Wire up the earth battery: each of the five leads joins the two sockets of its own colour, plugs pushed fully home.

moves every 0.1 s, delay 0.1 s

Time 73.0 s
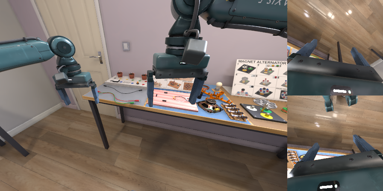C530 R517538306500600499400500491110e590496289 L433559337500600500400500492110e387515278 E495530

hold
R500497500 L500497500
R500491500e500491500 L500491500e500491500
R500482500e500482500 L500482500e500482500
R500476500e500477500 L500476500e500477500
R500475500e499477500 L500475500e501477500
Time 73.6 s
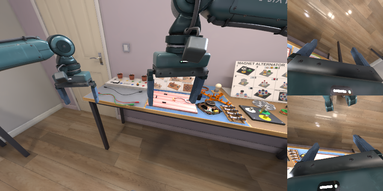C530 R517537306500600499400500491110e590497289 L433558337500600500400500492110e387516278 E495530

R500477500e499479500 L500477500e500478500
R500481500e500480500 L500481500e500480500
R500489500e501484501 L500489500e499485500
hold
hold
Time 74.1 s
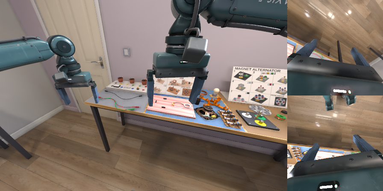C530 R517538306500600499400500491110e589496289 L433559337500600500400500492110e387516278 E495530

hold
hold
hold
B501501500
B504503498
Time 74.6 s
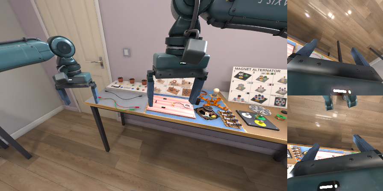C530 R517538306500600499400500491110e590496289 L433559337500600500400500492110e387515278 E495530

L500500500 B509506496
B514510494
B519514492
B523517490
B527520488
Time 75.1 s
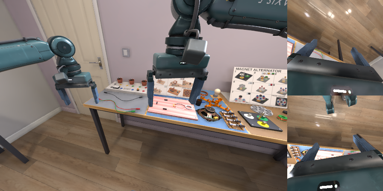C530 R517538306500600499400500491110e590496288 L433559337500600500400500492110e388515276 E495530

B531523486
B535526485
B538528483
B541530482
B544532480
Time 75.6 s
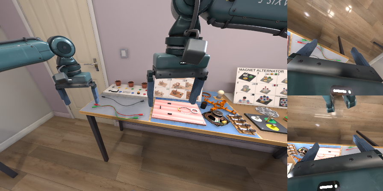C530 R517538306500600499400500491110e591496287 L433559337500600500400500492110e388515275 E495530

B547534480
B549536479
B550537478
B552537477
B553537477
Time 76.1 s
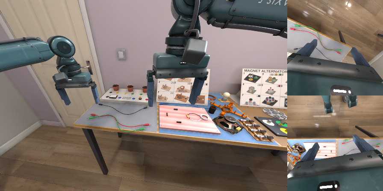C530 R517538306500600499400500491110e591496287 L433559337500600500400500492110e389515274 E495530

B552537477
B552538477
B551538478
B551537478
B549536479
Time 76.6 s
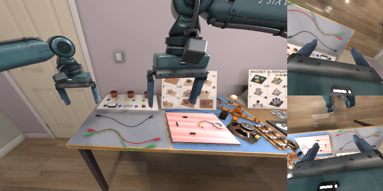C530 R517538306500600499400500491110e591496287 L433559337500600500400500492110e389515274 E495530

B547534480
B544532480
B542530481
B539528483
B535526485
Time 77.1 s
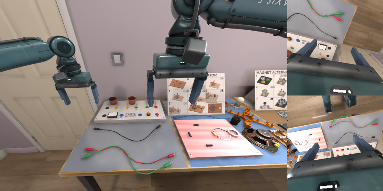C530 R517538306500600499400500491110e591496287 L433559337500600500400500492110e388515275 E495530

B532524486
B528521487
B524517489
B519514492
B515511494
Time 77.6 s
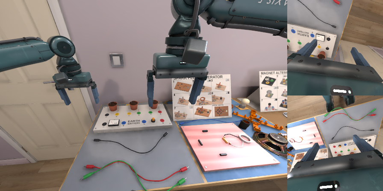C530 R517538306500600499400500491110e590496288 L433559337500600500400500492110e388515276 E495530

B510508496
B505504498
hold
hold
hold
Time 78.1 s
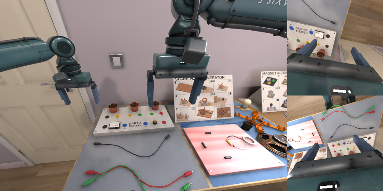C530 R517538306500600499400500491110e590496289 L433559337500600500400500492110e387515278 E495530

hold
E501502
E505518
E513544
E519567
E520570
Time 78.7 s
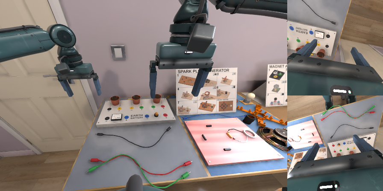C536 R520536306500600499400500494110e591493287 L436557340500600500400500495110e389513282 E496536

E515551
hold
hold
hold
hold
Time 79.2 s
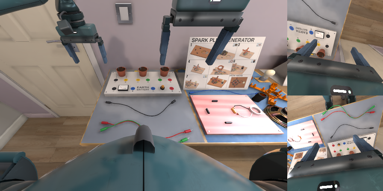C548 R525531308500600499400500500110e595489283 L444552346500600500400500502110e392509292 E500549

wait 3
L500500501
L501500503502502499500
L501501507505505498500
L501501510507507497500
L502500514510509497500
L503499518513511496500
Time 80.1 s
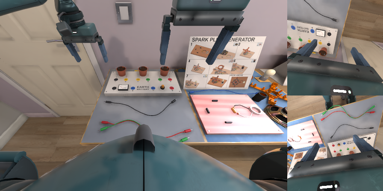C548 R525531308500600499400500500110e595489283 L444552349503600506400502508110e391510291 E500549

L504497521516514496500e492503494
L504495524519517497500e491503492
L504491526522519498500e490505492
L504486527524520499500
L505481528528522501500
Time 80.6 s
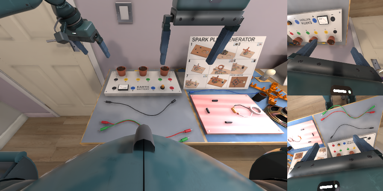C548 R525531308500600499400500500110e595489283 L446550361515593535407501537110e386512288 E500549

L505476527531524503500
L505469524534525506500
L506462520538525509500e486508485
L507456514540525512500e486506483
L506452507543524515500
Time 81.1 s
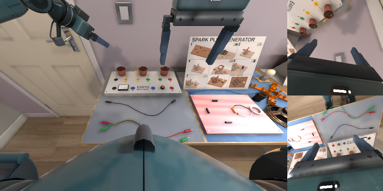C548 R525531308500600499400500500110e595489283 L449535374534562571433462564110e380517282 E500549

L504449500546521517500
L501450493547518520500
L497456489548514523500
L492466487546510524500
L490480486541508525500
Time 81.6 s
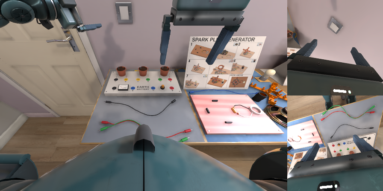C548 R525531308500600499400500500110e595489283 L451509373552506585477405521110e372523272 E500549

L491493484536507526500
L495503481532507526500
L498512477529508527500e493509484
L500521475527509528500e493513484
L501532473525510531500e494509483
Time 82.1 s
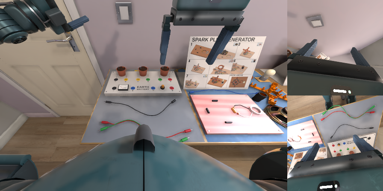C548 R525531308500600499400500500110e595489283 L447506364568481571521412457110e367528263 E500549

L500538472523511530500e495507484
L500542472519512529500e495507484
L497548473516512529500
L494550473513512528500
L492551474510512527500
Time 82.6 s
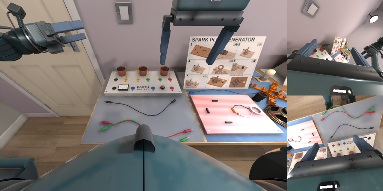C548 R525531308500600499400500500110e595489283 L446527348587500549544457421110e364533254 E500549

L489550475508512525500
L486548477506511523500
L484545478504510521500
L484540479503510519500
L485534481502509516500
